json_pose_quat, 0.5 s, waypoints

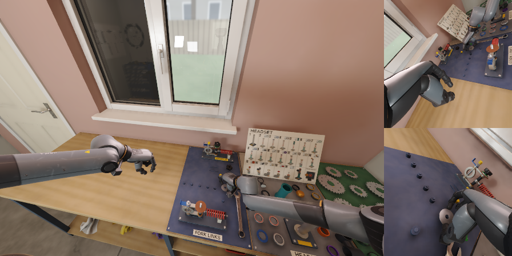R 570 -120 11, 1 0 -100, 88 48 1, 22, tips 18 19 108, 26 72 109, 6 44 69, -13 41 61. L 469 267 232, 0 -1 -100, -73 68 -1, 3, tips 17 -32 123, 25 -60 125, 6 -44 75, -13 -40 66. Base. Camera 137 13 729, 81 12 -58, 15 -99 0
{"right": {"position": [0.570, -0.120, 0.011], "rotation": [0.002, 0.509, 0.861, 0.004], "gripper": 0.022, "thumb": [0.018, 0.019, 0.108], "index": [0.026, 0.072, 0.109], "middle": [0.006, 0.044, 0.069], "ring": [-0.013, 0.041, 0.061]}, "left": {"position": [0.469, 0.267, 0.232], "rotation": [0.000, -0.399, 0.917, -0.005], "gripper": 0.003, "thumb": [0.017, -0.032, 0.123], "index": [0.025, -0.060, 0.125], "middle": [0.006, -0.044, 0.075], "ring": [-0.013, -0.040, 0.066]}, "base": [0.000, 0.000, 0.000]}

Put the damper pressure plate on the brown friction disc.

{"right": {"position": [0.461, -0.031, 0.129], "rotation": [0.002, 0.387, 0.922, 0.005], "gripper": 0.007, "thumb": [0.018, 0.023, 0.107], "index": [0.026, 0.068, 0.108]}, "left": {"gripper": 0.004, "thumb": [0.017, -0.033, 0.123]}}
